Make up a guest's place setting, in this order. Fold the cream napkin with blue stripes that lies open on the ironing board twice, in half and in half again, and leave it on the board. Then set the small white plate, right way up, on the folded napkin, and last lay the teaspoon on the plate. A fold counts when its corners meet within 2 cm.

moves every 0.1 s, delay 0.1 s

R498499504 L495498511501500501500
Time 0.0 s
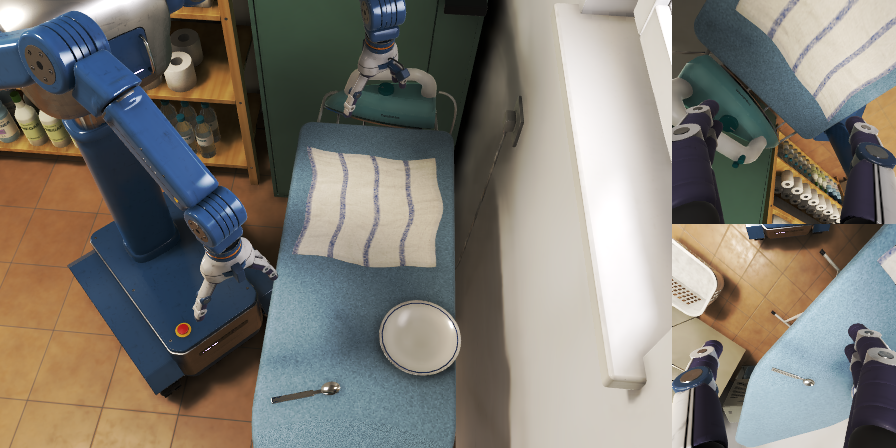C556 R452763390499600499580501560126t500425646i512574647m488574647e396663440 L519760510499600504422502437126t500575645i512426647m488426647e486682584

R502498506 L496496513501499502500
L498499511501498499500
L501499509501496496500
R499498504 L506498506501495492500
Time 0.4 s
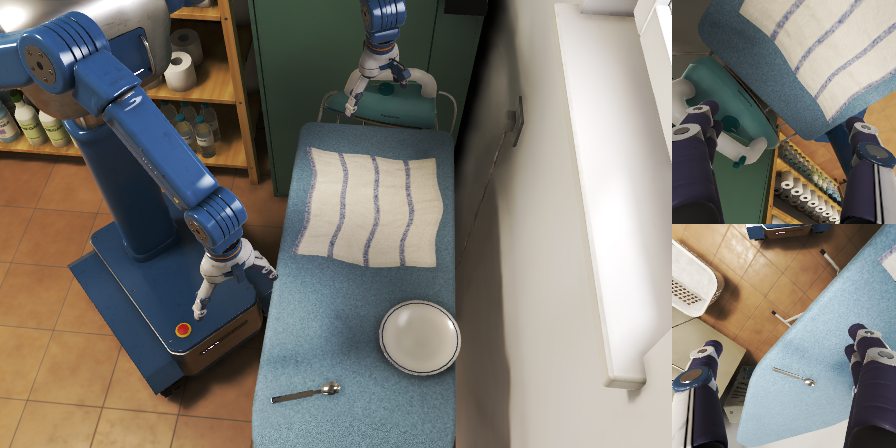C556 R453763391499600500580501561126t500425646i512574647m488574647e396663441 L520759510500600505424503435126t500575645i512426647m488426647e486679582

L510497502501493489500
L513496497500492487500
L515496491498491484500
L516496484496492483500
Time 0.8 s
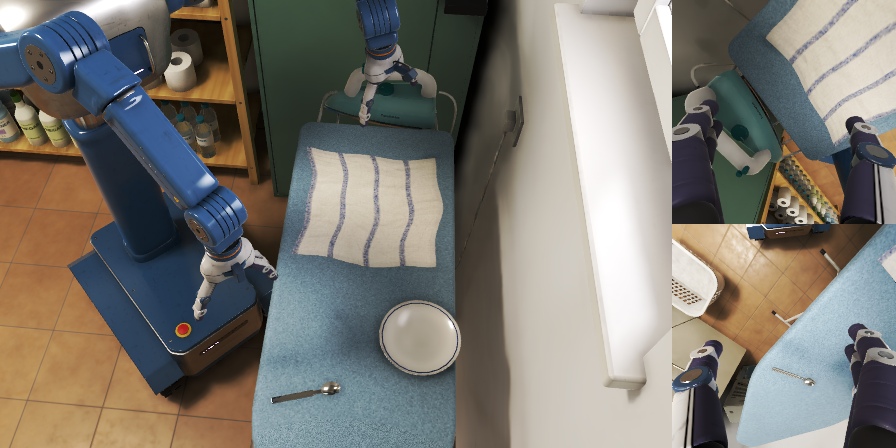C556 R453763391499600500580501561126t500425646i512574647m488574647e396663441 L527758506517598507433517428126t500575645i512426647m488426647e485669576

L513497477495493483500
L508499468492495484500
L499503459489498486500
L489509452488501490500
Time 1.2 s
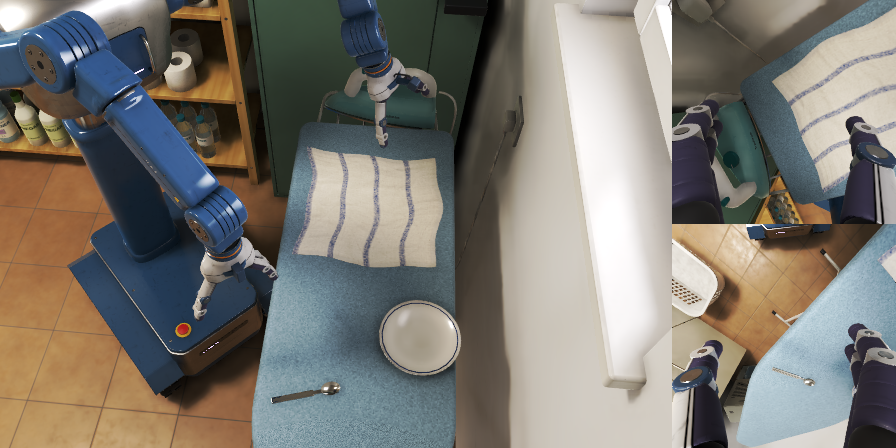C556 R453763391499600500580501561126t500425646i512574647m488574647e396663441 L533758489542591499446524419126t500575645i512426647m488426647e482651550

L479518444488510495500
L477524434490530498500
L476524430495550499500
L472523435498556499500
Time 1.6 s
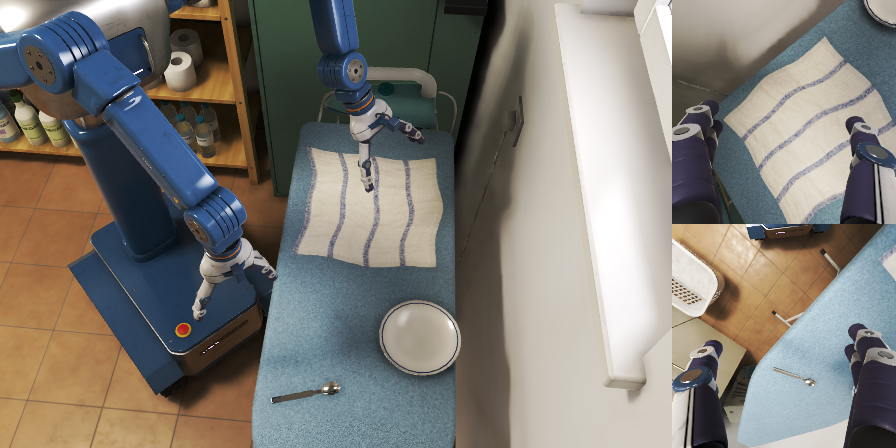C556 R453763391499600500580501561126t500425646i512574647m488574647e396663441 L526766464542587476425519436126t500575645i512426647m488426647e477648528

L469519446498549501500
L467515460499538504500
L465515474503532506500
L466516487508527507500
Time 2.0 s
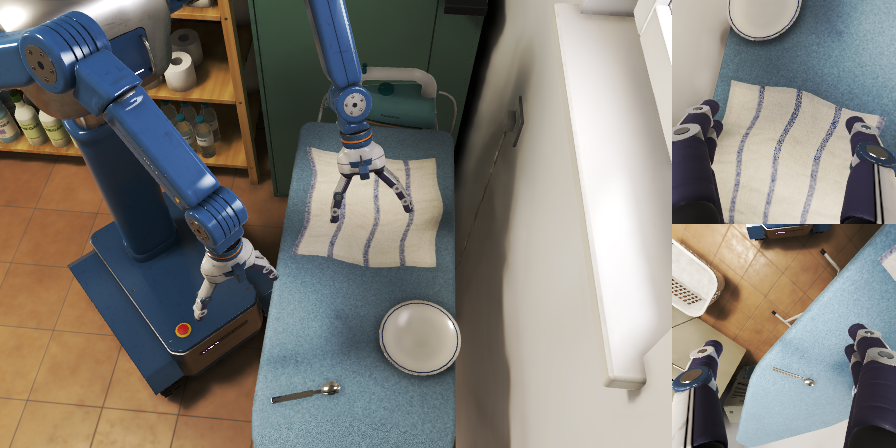C556 R453763391499600500580501561126t500425646i512574647m488574647e396663441 L511774440512589457401514502126t500575645i512426647m488426647e474654507

L473512496510521507500
L482505501512514506500
L489499505514509503500
L494497508515505500500
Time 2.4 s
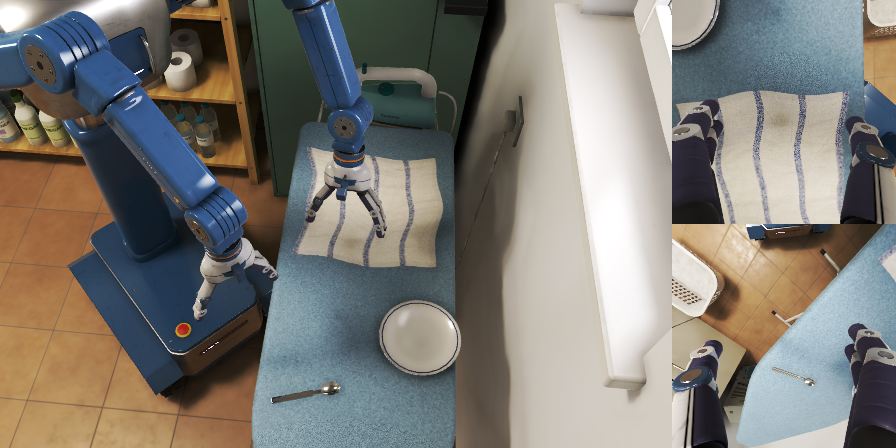C556 R453763391499600500580501561126t500425646i512574647m488574647e396663441 L503778439496596471403504525126t500575645i512426647m488426647e471657500

L498496509515503498500
L501495510514502497500
L502495509511501497500
L503496507508500497500
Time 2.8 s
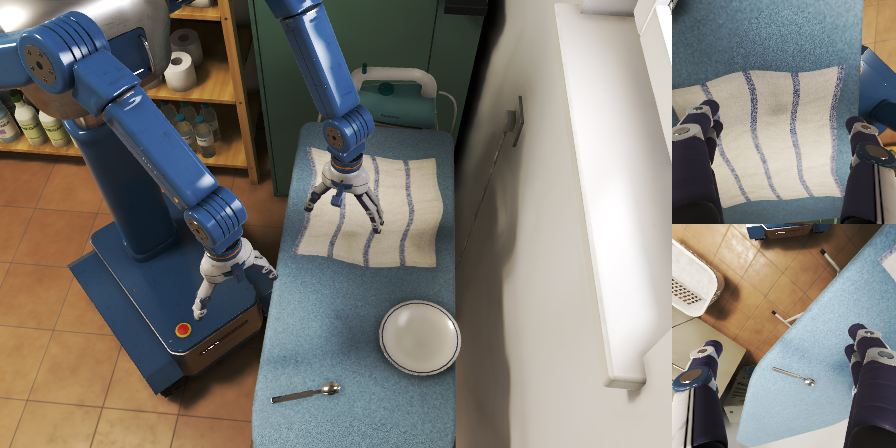C556 R453763391499600500580501561126t500425646i512574647m488574647e396663441 L502776443498600492405500530126t500575645i512426647m488426647e466657494

L503497506506499497500
L501497504
L499498502501500500500
hold
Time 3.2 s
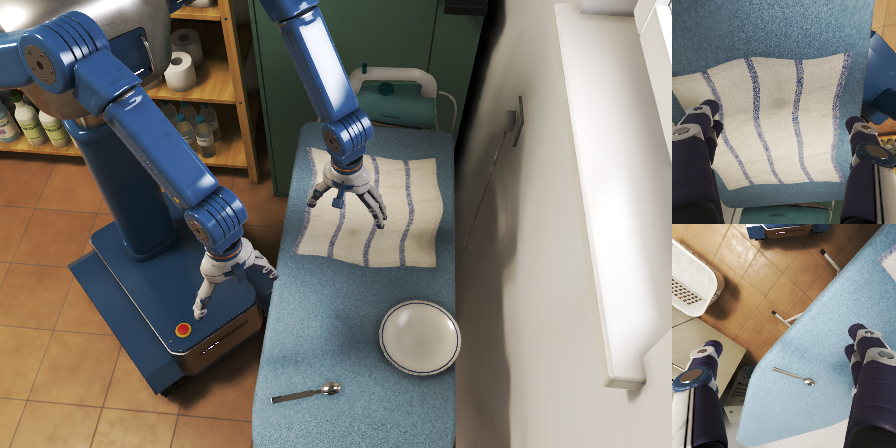C556 R453763391499600500580501561126t500425646i512574647m488574647e396663441 L504776445501600500404501529126t500575645i512426647m488426647e464657492

hold
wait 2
L498498503
hold
hold
